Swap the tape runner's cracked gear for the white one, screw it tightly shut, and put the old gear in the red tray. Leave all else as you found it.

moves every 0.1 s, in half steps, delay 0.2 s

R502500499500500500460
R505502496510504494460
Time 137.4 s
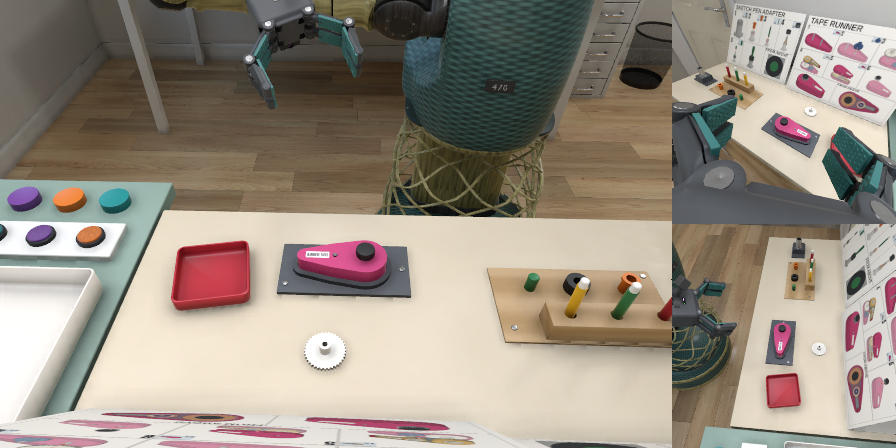C544 R491573394540548422408519465112e405585534

R508504491528508484460
R513510478549518474500
R517520465568532469500
R524528454576542470500
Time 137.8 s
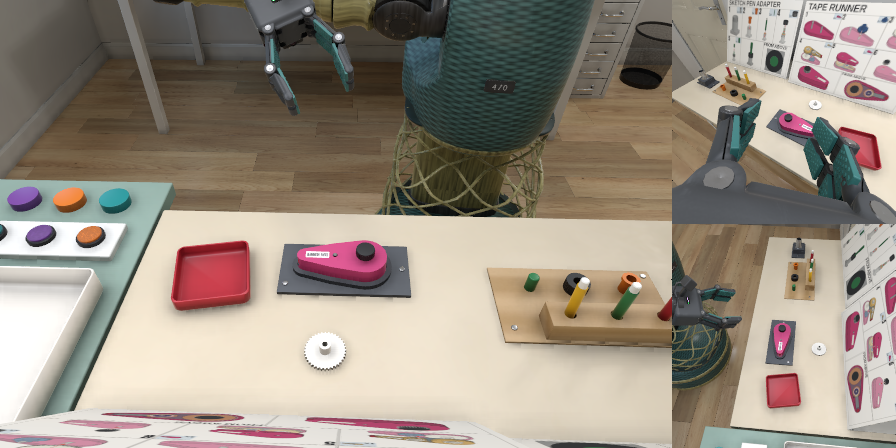C544 R492574393541555427409532472070e406581531

R526534450575550474500
R526538450571558479500
R526540450570564483500
R526542447566572489500
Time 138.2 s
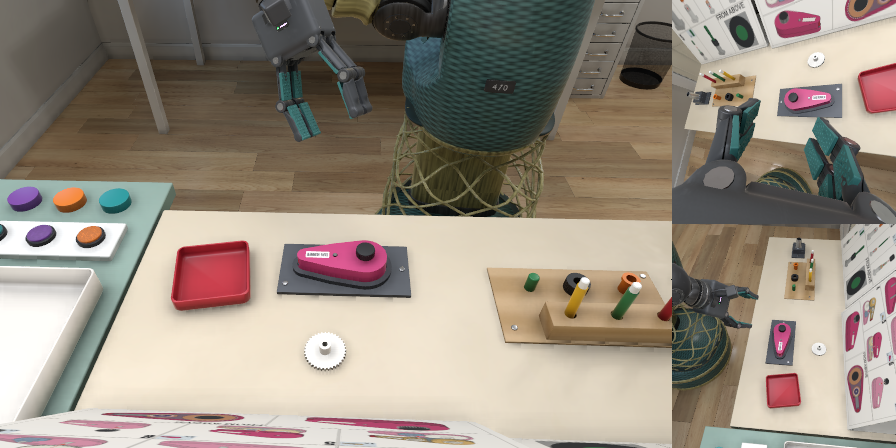C544 R497580383536580452419553526070e411554514

R524544448560578497500
R524546451552582503500
R525548452546586508500
R522550455539590512500
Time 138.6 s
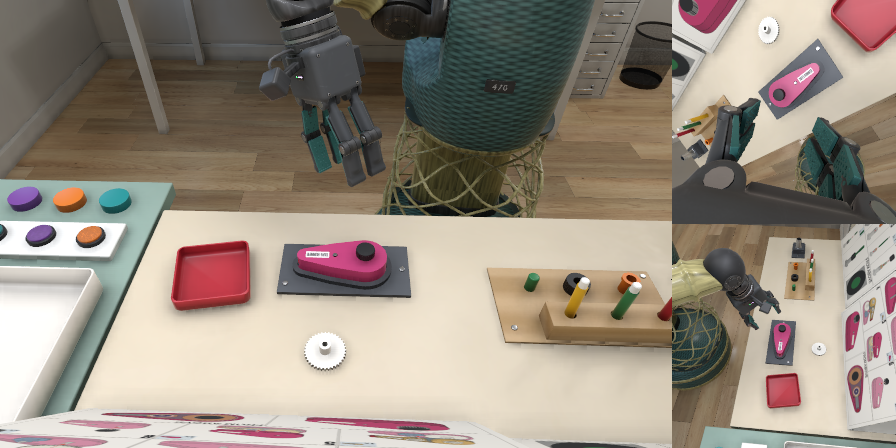C544 R502590372524595478455531584070e425529490

R519550458531592515500
R516544466524582516500
R512538477514564514500
R505530488506540510500
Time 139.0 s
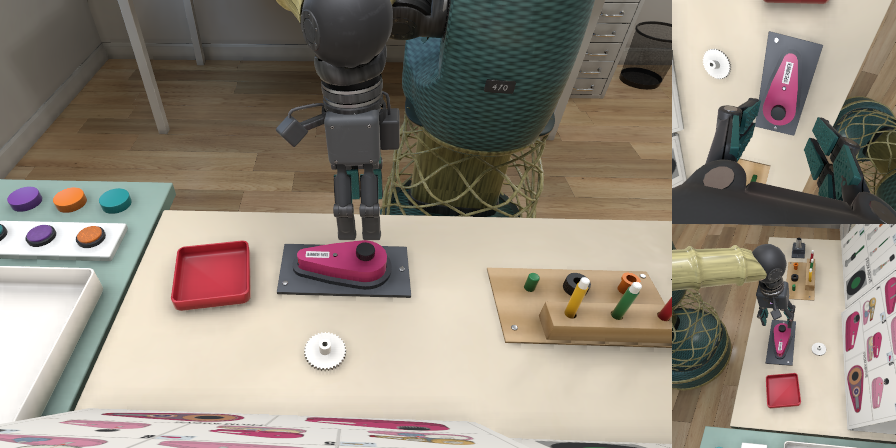C544 R506601362506600496518503598070e447511469

R502522496502518506500
R500514500
hold
hold
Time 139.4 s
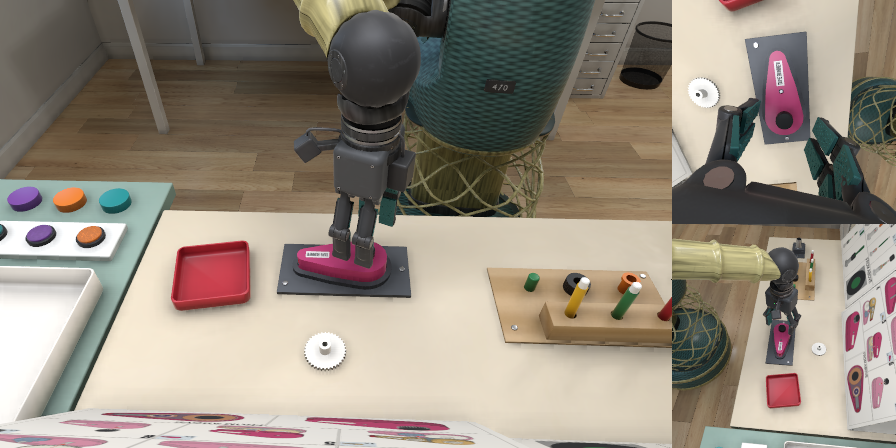C544 R508607359500600501543500590070e459506460

hold
hold
R503520500499500498470
R504536502
R503532500
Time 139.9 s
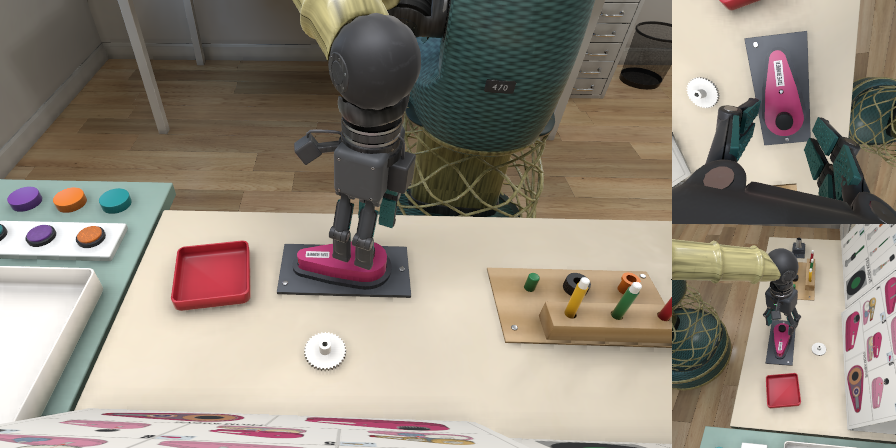C544 R508607359500600500542500591070e459506460

R500514500
hold
R500500500
R502500499500500500460
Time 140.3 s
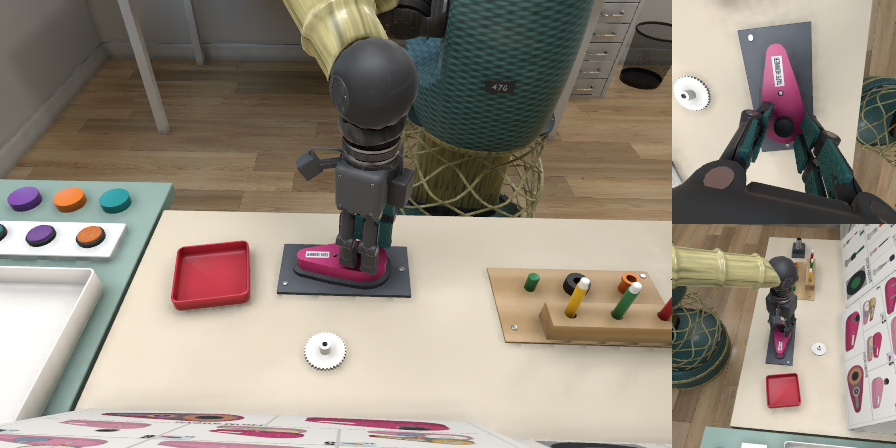C544 R508613360500600500542500591040e459508458

hold
hold
hold
hold
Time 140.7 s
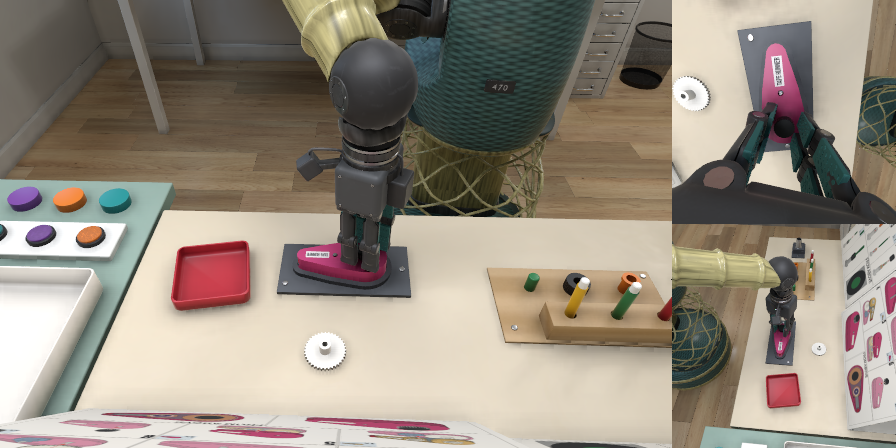C544 R508613359500600500542500591022e459508458

hold
R500500500500454500500
R500500500500408500500
R500500500500390500500
R500500500500390500500
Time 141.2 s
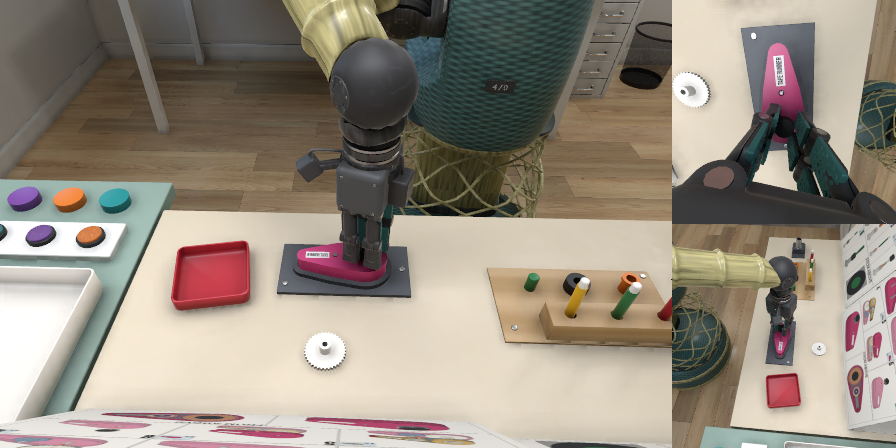C544 R508613360500600500530500595022e457510458

R500500500499390498500
R500500500499390498500
R500500500500390500500
R502500499500390500500
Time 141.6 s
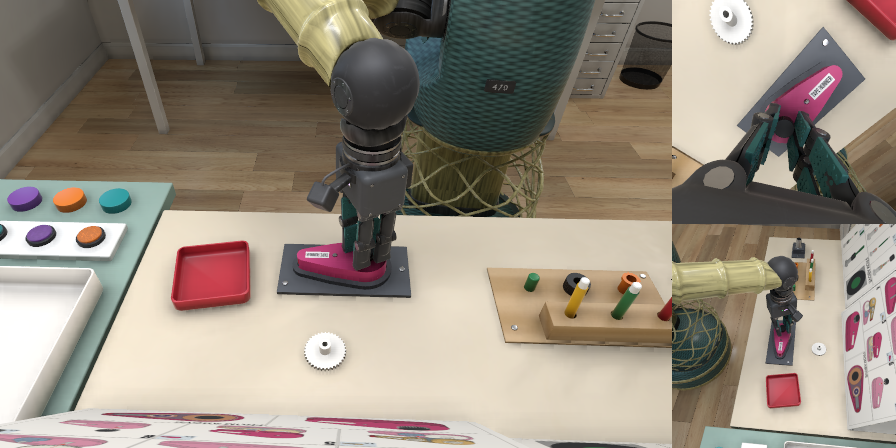C544 R508613360500600500450500587022e448519457

R503500500499394498500
R501500502499394498500e473542496
R500500500499394498500
R500502500500396500500
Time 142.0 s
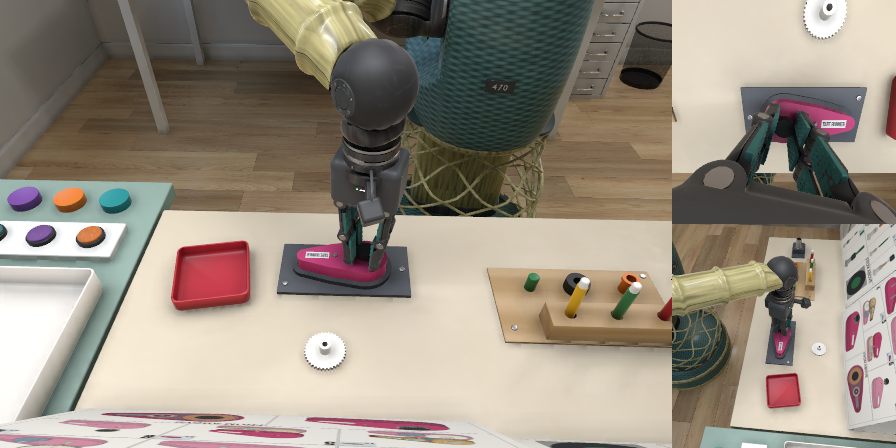C544 R508613360500600500403500523022e443528456

R502500499500396500500
R503500500500396500500
R502500499499396498500
R501500502500394497500
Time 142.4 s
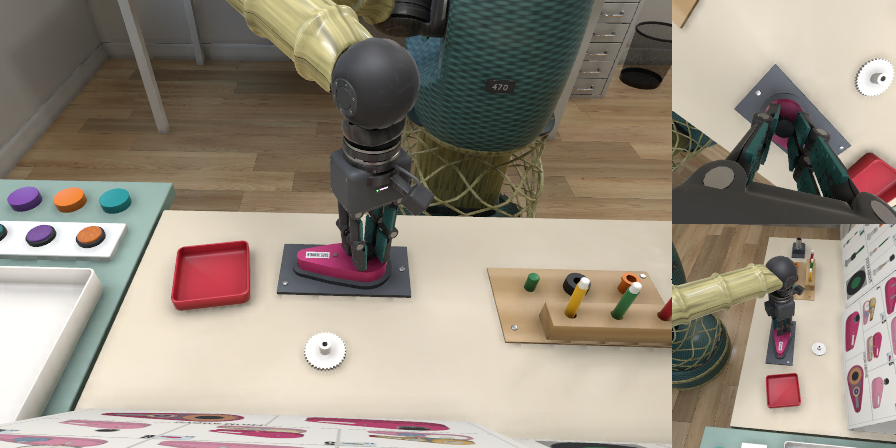C544 R508613360500600500415500447022e439535455

R501500502502396499500
R502500499500396500500
R502502499500394500500
R502502499500394500500e489530496
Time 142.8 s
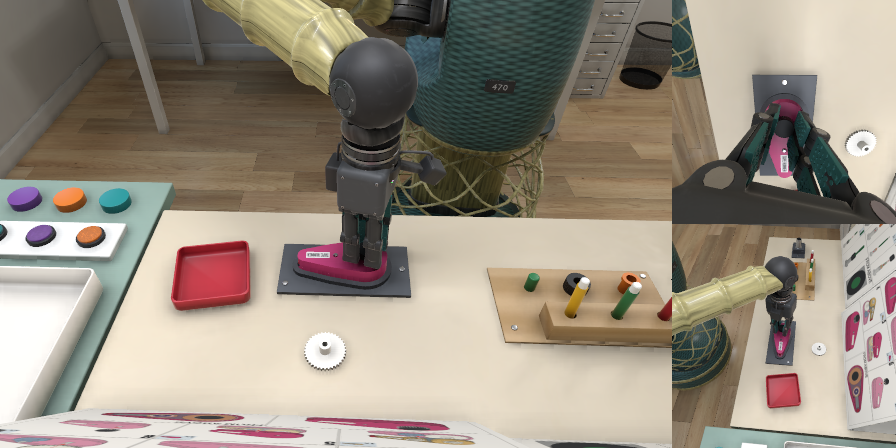C544 R508613360500600500478500403022e436541455

R501502502500396500500
R501502502500396500500
R501502502500396500500
R502502499500396500500
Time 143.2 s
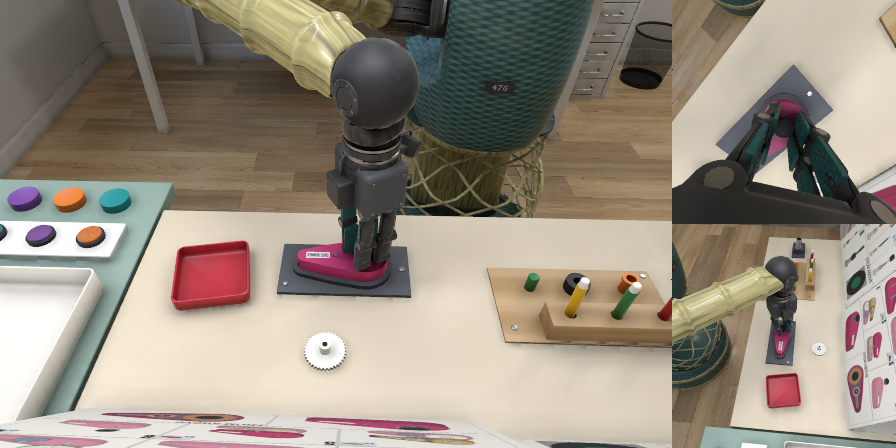C544 R508613360500600500554500416022e434546454

R502502499500396500500
R502502499500394500500
R500502500500404500500
R500502500500442500500
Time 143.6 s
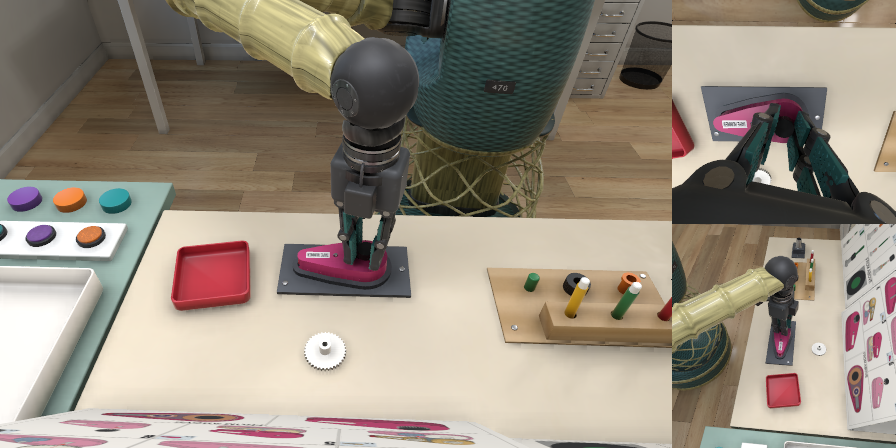C544 R508613359500600500598500478022e433550453

hold
hold
R501502502500500500511
hold
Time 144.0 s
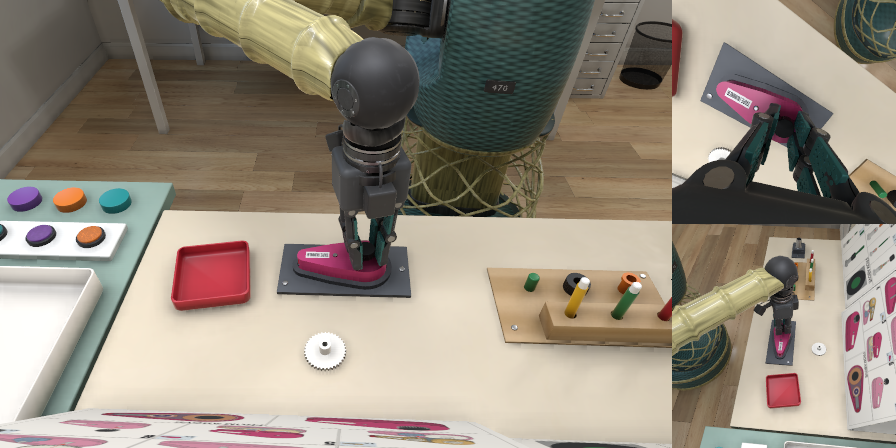C544 R508613359500600500597500523022e432552453

hold
hold
R502498499500502500500
R502498499500528500500e499504498
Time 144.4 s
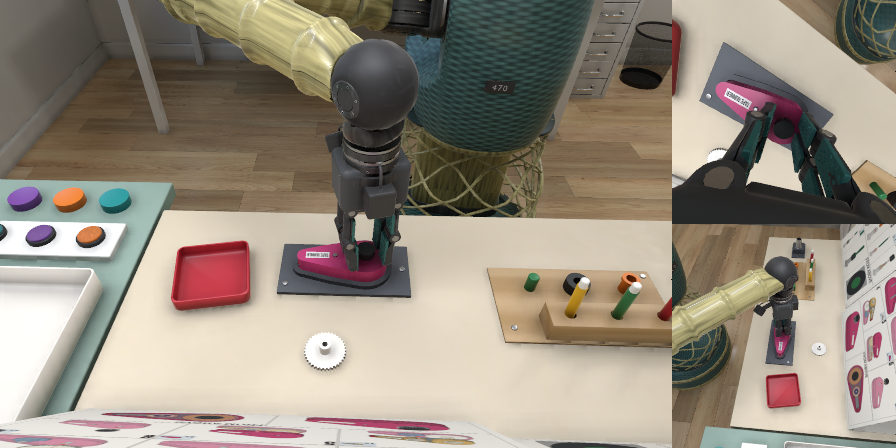C544 R508613360500600500597500523033e432553453

R500500500500570500500
R500500500500596500500
R501498502500604500500
R501498502500606500500
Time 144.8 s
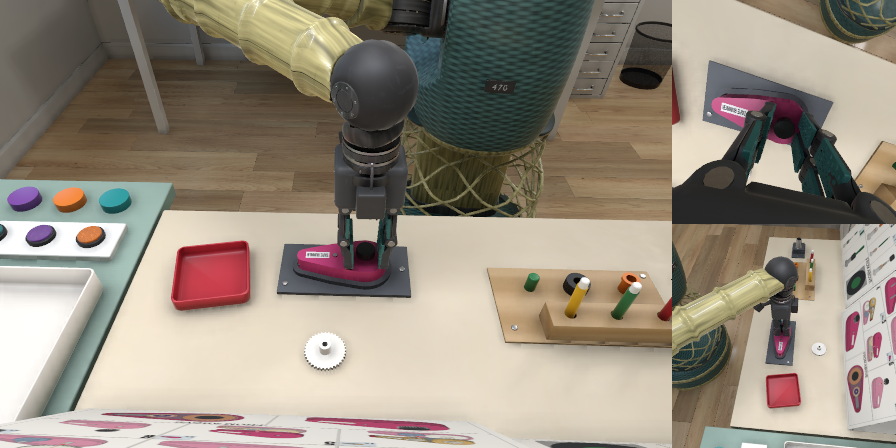C544 R508613359500600500599500489033e432552453

R500498500500604500500
R502500499500604500500
R503498500500606500500
R501498502500604500500
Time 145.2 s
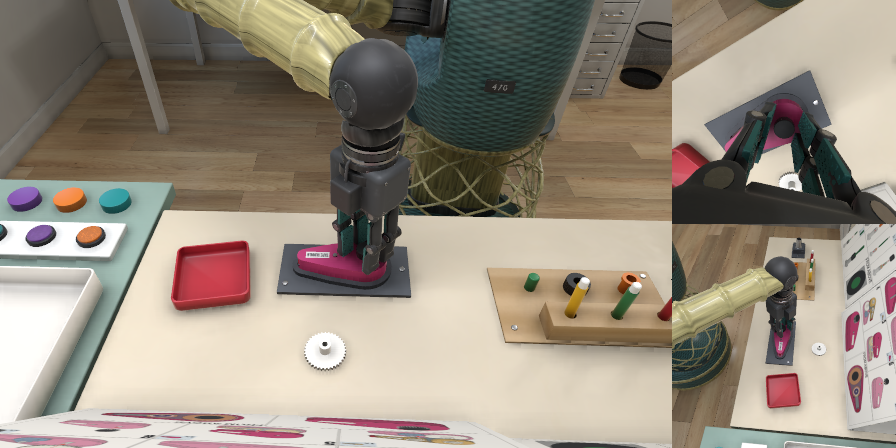C544 R508613359500600500563500422033e433548454

R500498500500604500500
R500500500500606500500e507482502
R501498502500604500500
R501500502500604500500
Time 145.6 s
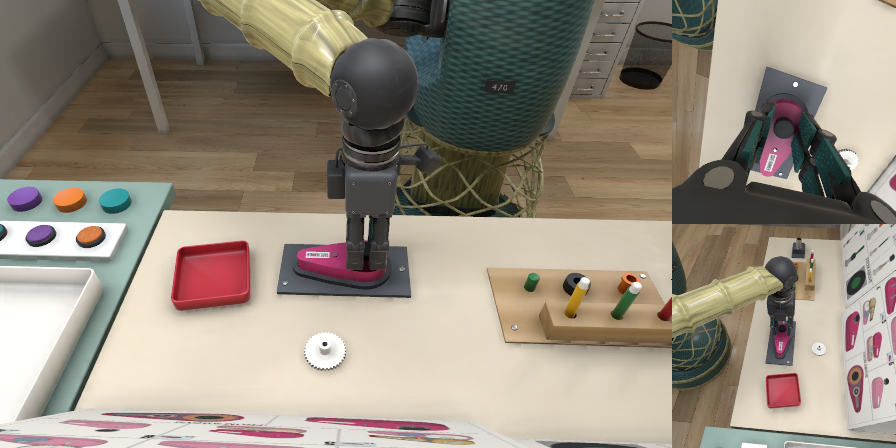C544 R508613359500600500489500401033e435542455

R502498499500604500500
R502498499500604500500
R501500502500604500500
R500498500500604500500
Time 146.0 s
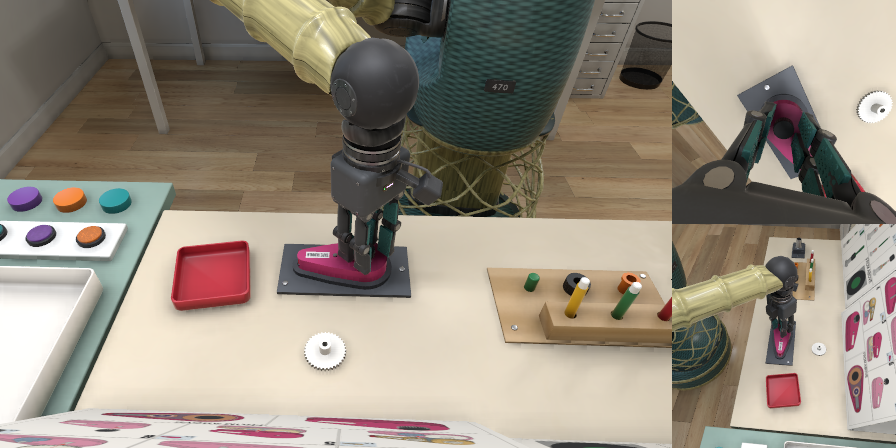C544 R508613359500600500422500438033e438537455

R500498500502606499500
R500498500500606500500
R501498502501606502500
R503498500501608502500e521468503
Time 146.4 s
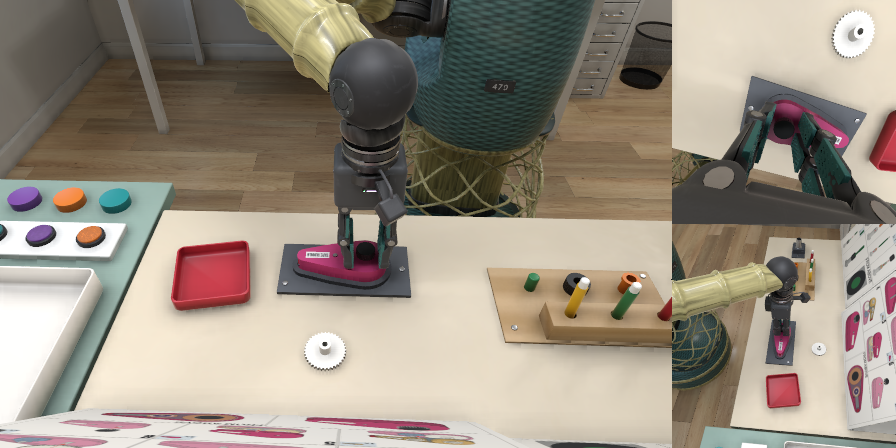C544 R508613359501600500401501512033e441530456

R500498500500608500500
R498500501500608500500
R501498502500610500500
R503498500501610502500
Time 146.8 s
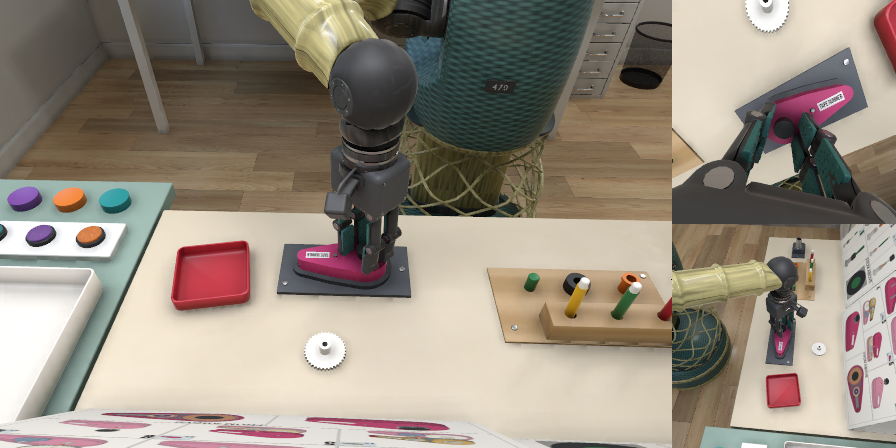C544 R508613360500600500440500580033e446523457

R502498499501610502500
R500498500500608500500
R500498500500576500500
R500498500500534500500
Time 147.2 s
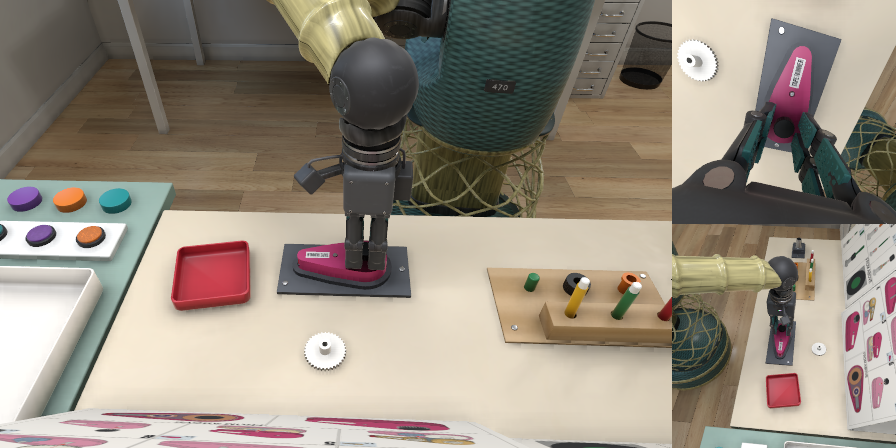C544 R508613359500600500519500598033e453513458

hold
hold
hold
hold
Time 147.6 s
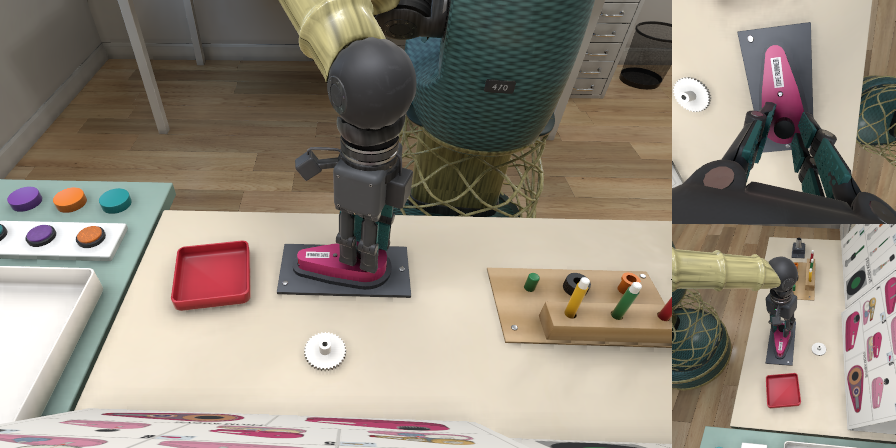C544 R508613359501600500543500591033e457509458

hold
R503500500
hold
hold
hold
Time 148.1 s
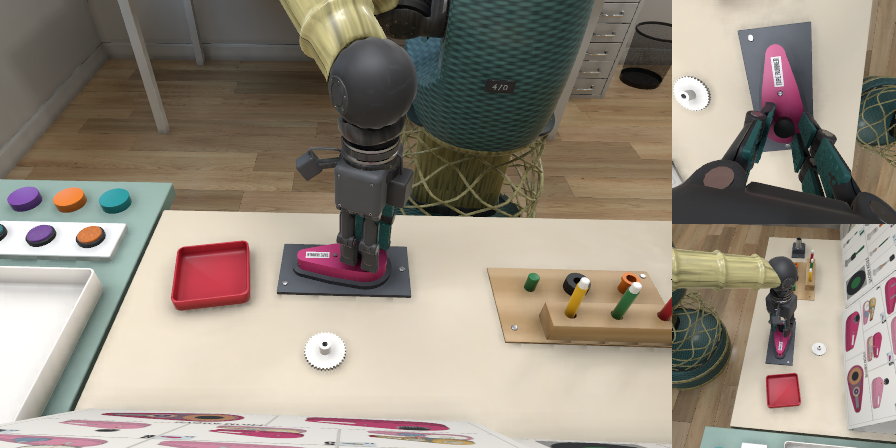C544 R508613359501600500542500591033e457509458

R500498500500500500467
hold
hold
R501500502
R501500502500486500500
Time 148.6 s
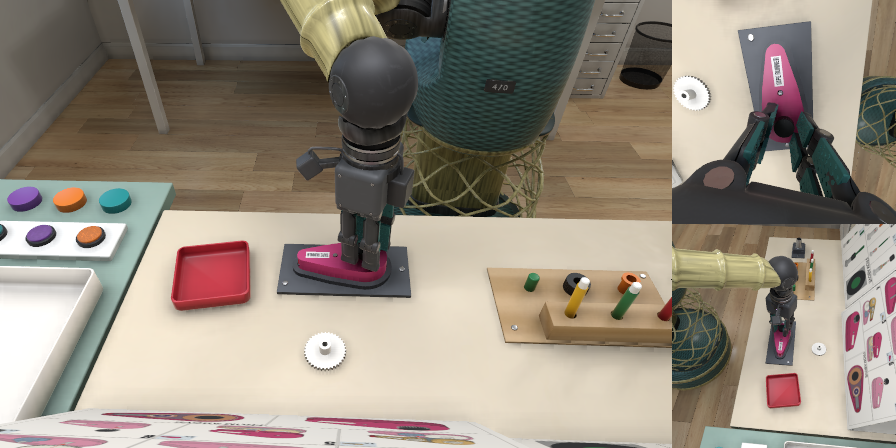C544 R508613359501600500542500591022e457509458

R501500502500444500500
R500500500500408500500
R500500500500392500500
R502500499500390500500
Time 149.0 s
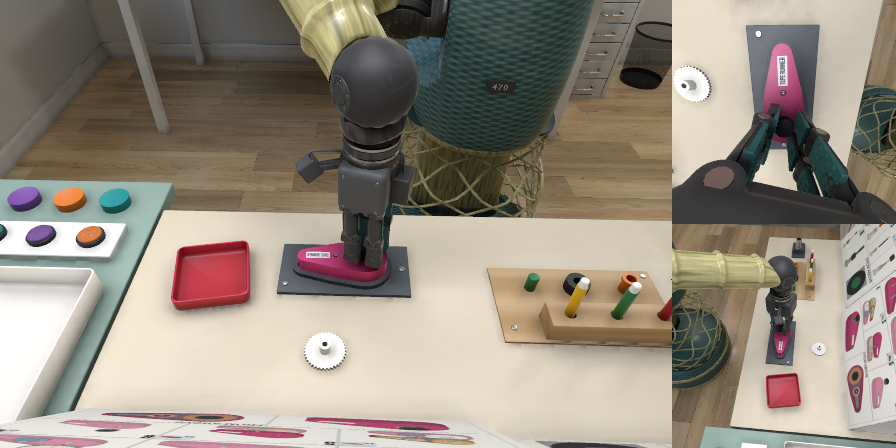C544 R508613360500600500525500597021e455511458

R502500499500390500500
R500500500499390498500
R500500500499392498500
R500500500500390500500
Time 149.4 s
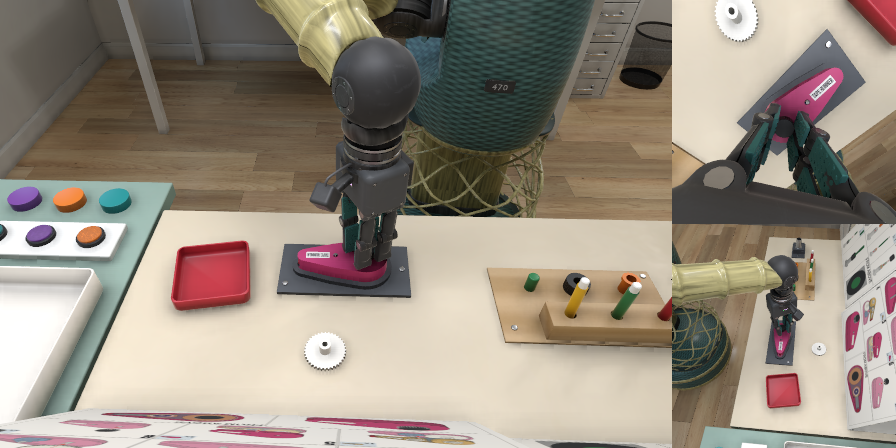C544 R508613360500600501446499584021e448521457

R502500499500392500500
R500500500499394498500
R500500500499396498500
R503500500500396500500
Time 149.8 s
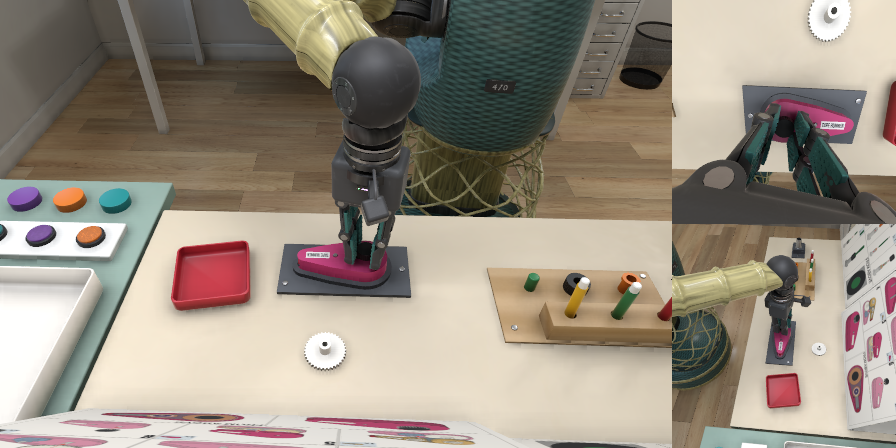C544 R508613360499600500402499519021e442529456

R503502500500394500500e482538494
R501500502502396499500
R500500500500396497500
R502502499499396498500
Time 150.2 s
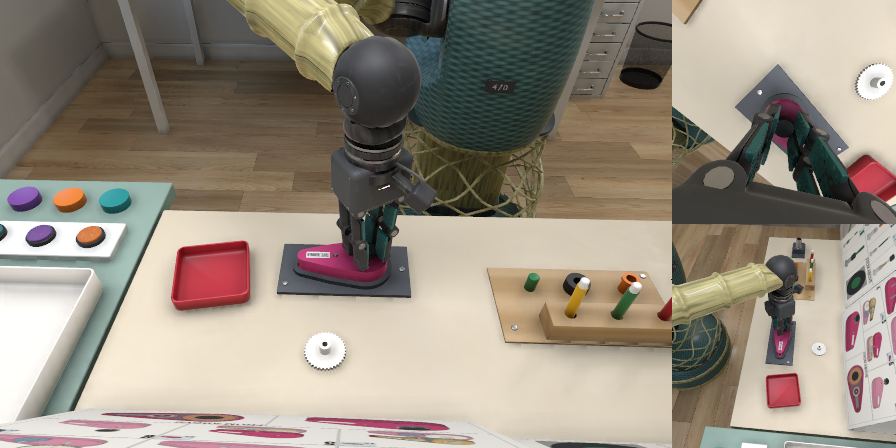C544 R508613360499600500418499443021e438536455

R500502500500396500500
R500502500500396500500
R500502500500394500500
R500502500500394500500
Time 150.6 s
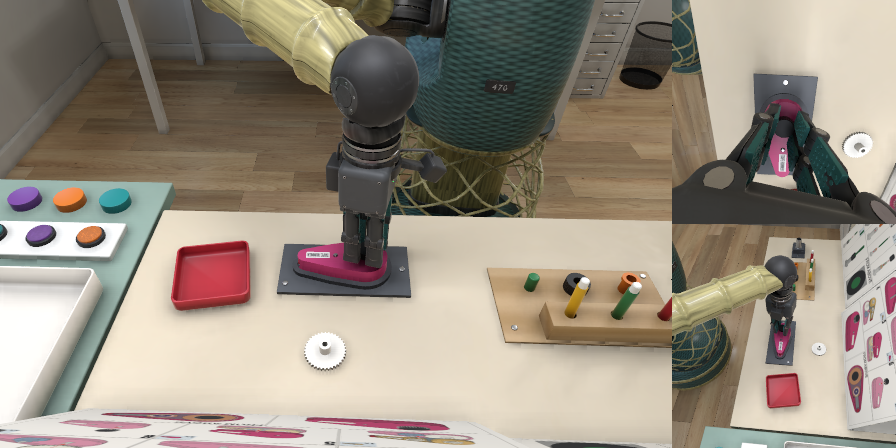C544 R508613360500600500482500402021e436542455

R500502500500396500500
R500502500500396500500
R500502500500396500500e492526494
R501502502500396500500
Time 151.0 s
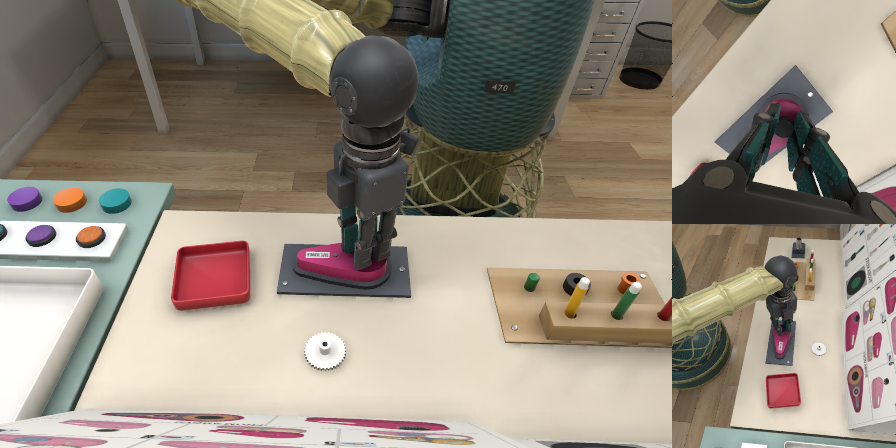C544 R508613360500600500557500418021e434546454

R501502502500396500500
R500502500500396500500
R502502499500410500512
R500502500500452500500
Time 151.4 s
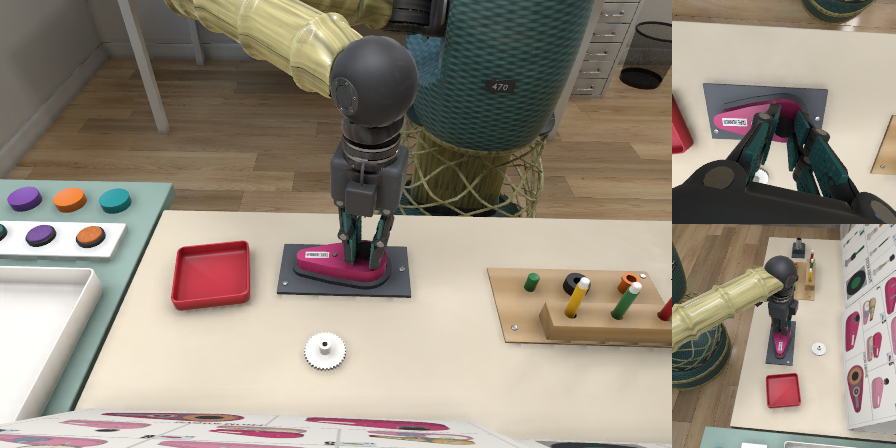C544 R508613360500600500598500482021e432551453

R500500500500486500500
hold
R503498500500516500500
R503500500500558500500
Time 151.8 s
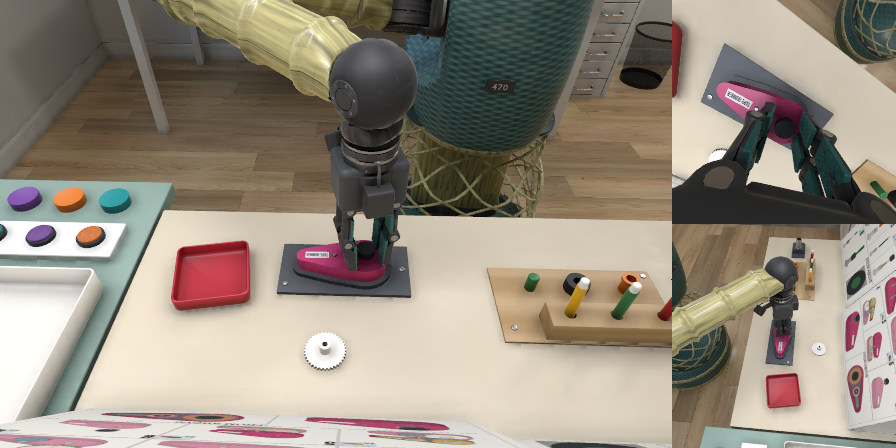C544 R508613360500600500597500523033e432553453

R500500500500590500500e503490503
R500498500500604500500
R500500500500604500500
R503498500500604500500
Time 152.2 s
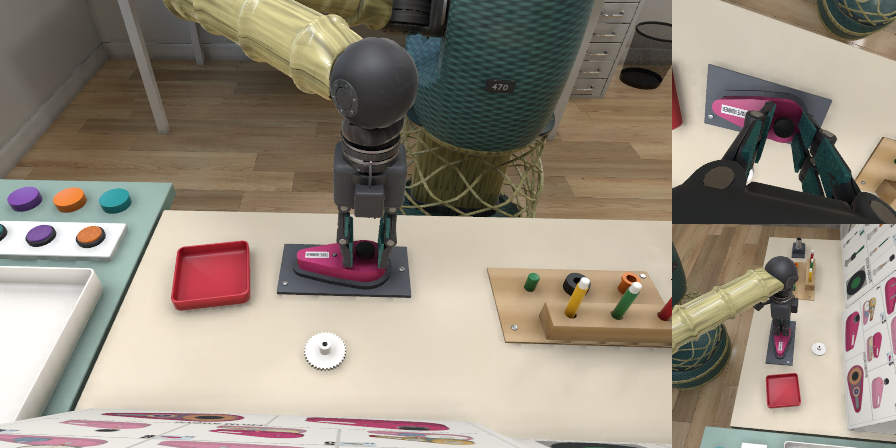C544 R508613360500600500599500485033e432551453

R503498500500604500500
R500498500501606502500
R500500500501606502500e507482502
R503500500500604500500
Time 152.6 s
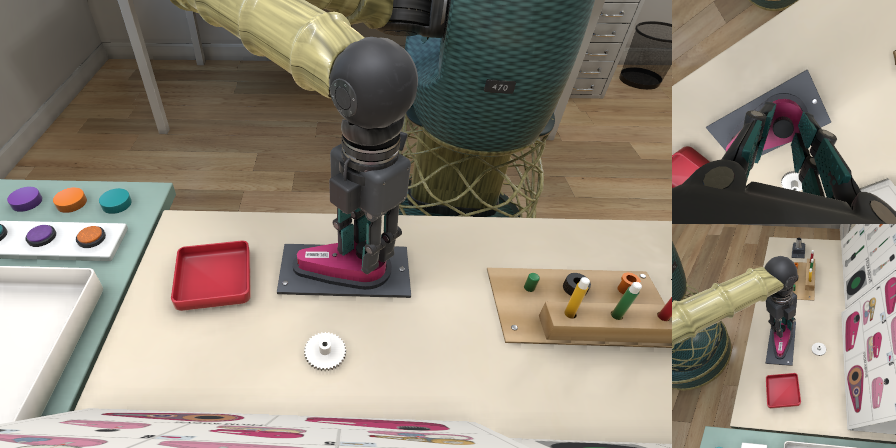C544 R508613360500600500560500420033e434547454

R501498502500604500500
R500498500500604500500
R502498499500606500500
R500500500500604500500
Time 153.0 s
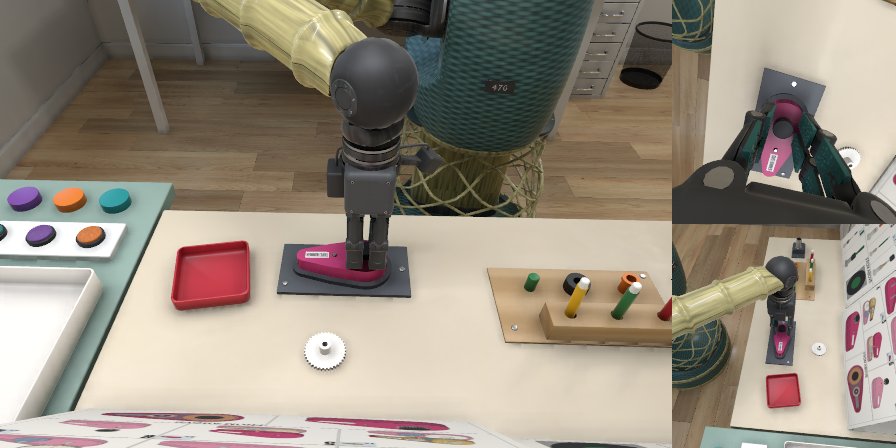C544 R508613360500600500485500401033e435542454

R501498502500604500500
R501498502500604500500e511476504
R500498500501604502500
R500500500501606502500
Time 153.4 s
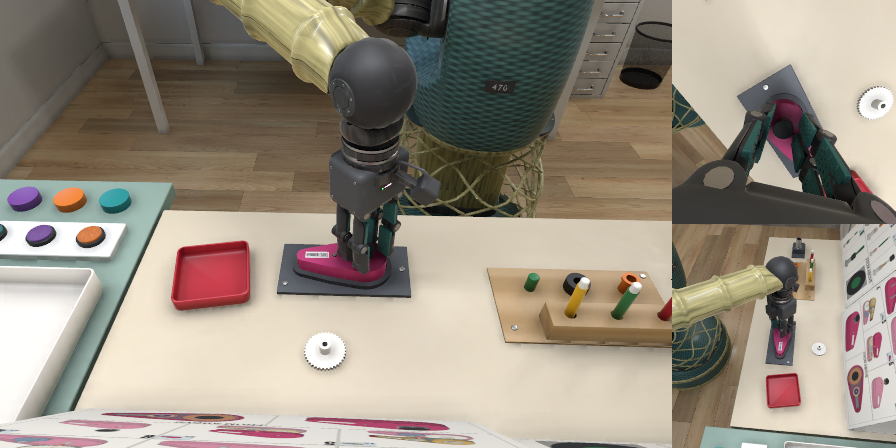C544 R508613360500600500419500441033e438536456

R503498500498606501500
R503498500498604501500
R500498500500604500500
R500500500500606500500
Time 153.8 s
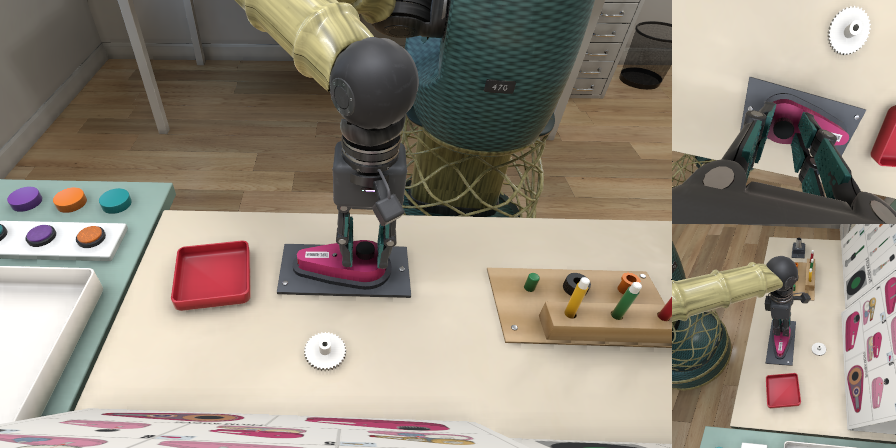C544 R508613359500600500401500516033e442530456

R501498502500606500500e522466505
R501498502500608500500
R500500500501610502500
R500498500501610502500
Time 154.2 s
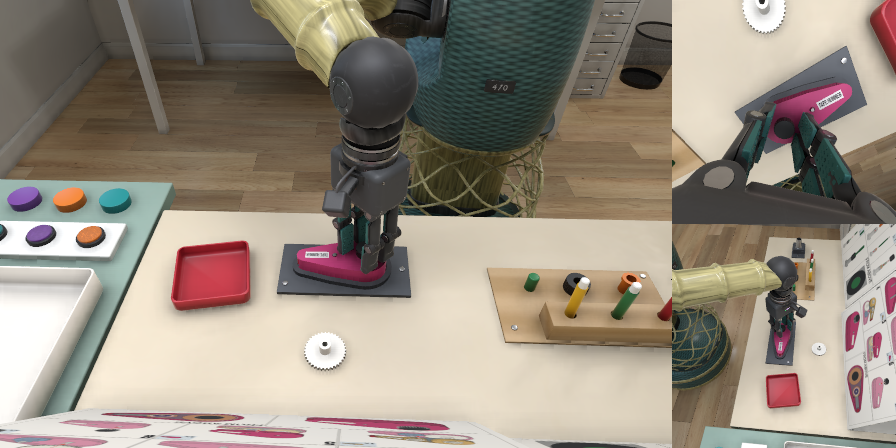C544 R508613360500600500442500581033e446522457

R502498499500608500500
R500498500500594500500
R500498500500550500500
R502500499500514500500
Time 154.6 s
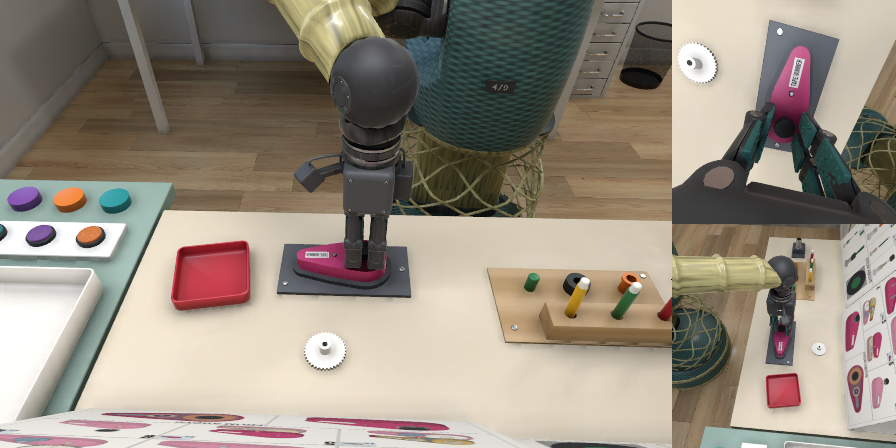C544 R508613359500600500521500598033e454512458

R500500500
hold
R501498502500500500467
hold
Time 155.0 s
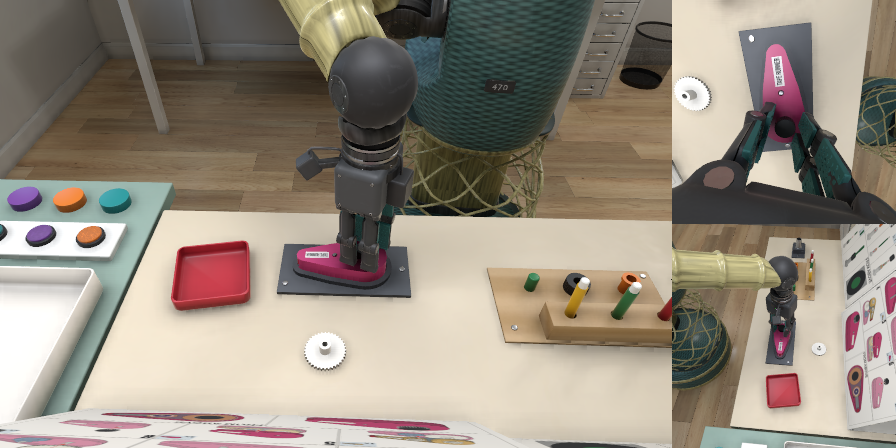C544 R508613359500600500542500591033e457510458

hold
hold
R500500500500482500500
R500500500498440501500
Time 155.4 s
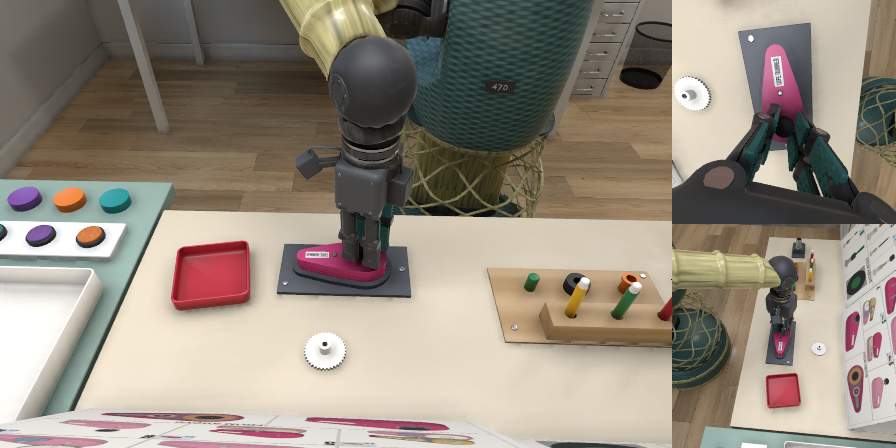C544 R508612360500600500542500591021e457510458

R500500500498406501500
R500500500500392500500
R502500499500390500500
R502500499500390500500
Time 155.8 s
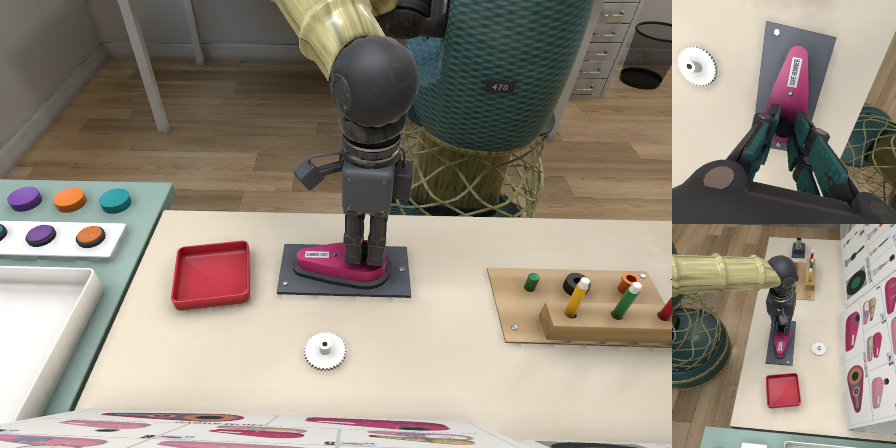C544 R508612360500600500504500600021e453514458

R501500502500390500500e465548496
R500500500500392500500
R500500500502392499500
R501500502502394499500
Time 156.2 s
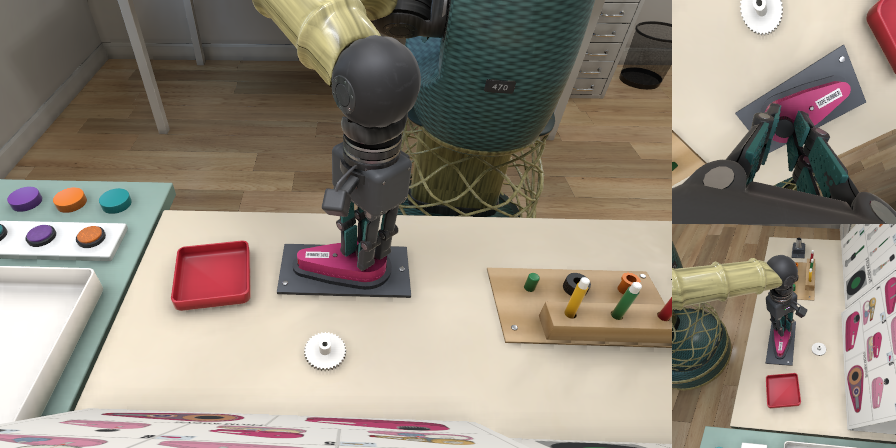C544 R508612360499600500429500570021e445524457

R501500502499394498500
R500500500499394498500
R502500499500394500500
R502502499500396500500
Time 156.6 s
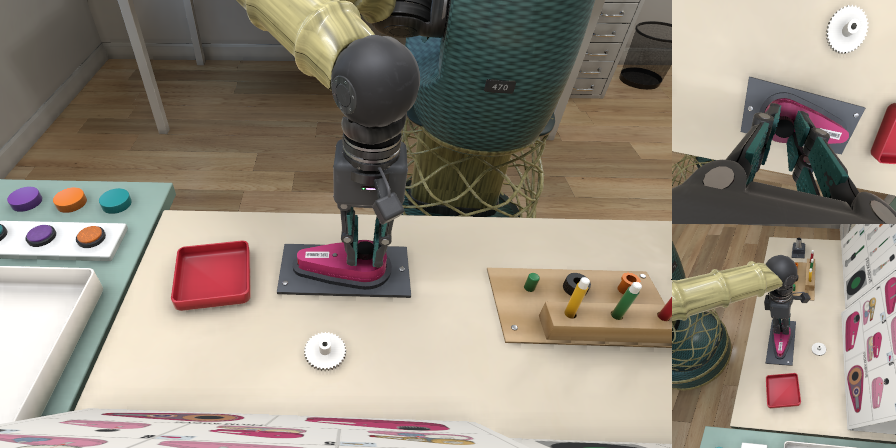C544 R508612360499600500400499497021e440532456

R503500500502396499500
R500500500502396499500
R500502500500396500500
R500502500500396500500
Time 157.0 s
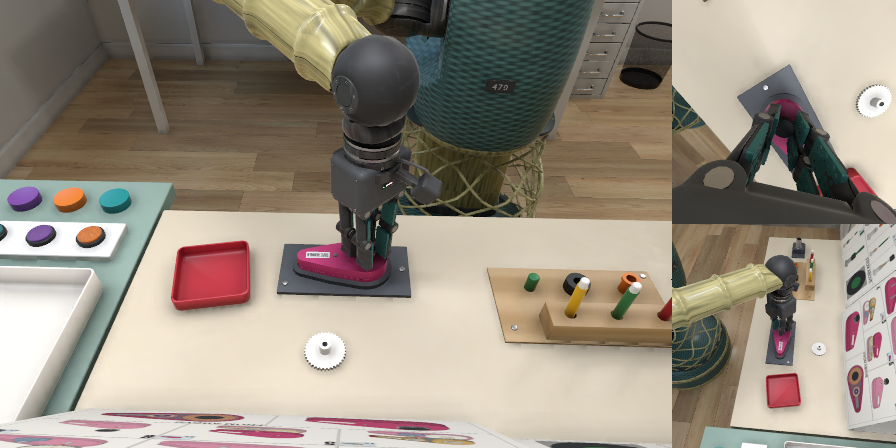C544 R508612360500600500431500427021e437538455

R500500500500394500500e488532495
R500500500500394500500
R500502500500396500500
R501500502500396500500
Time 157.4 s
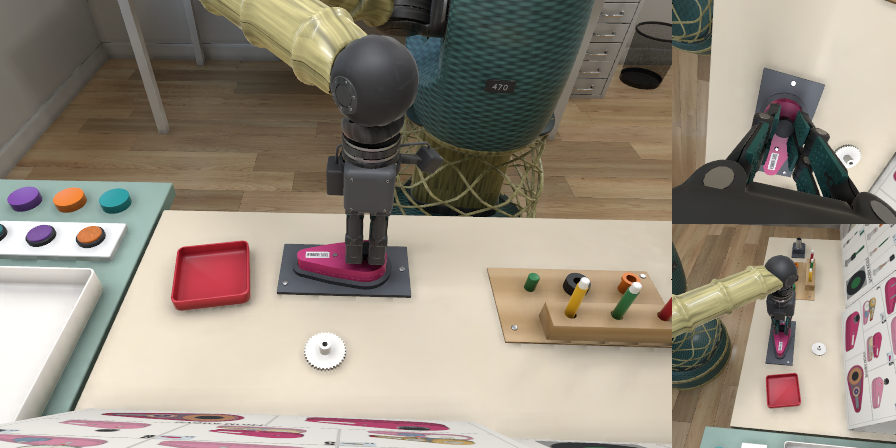C544 R508612360500600500503500400021e435544454

R501500502501394502500
R500502500501394502500
R502502499500396500500
R502502499500396500500
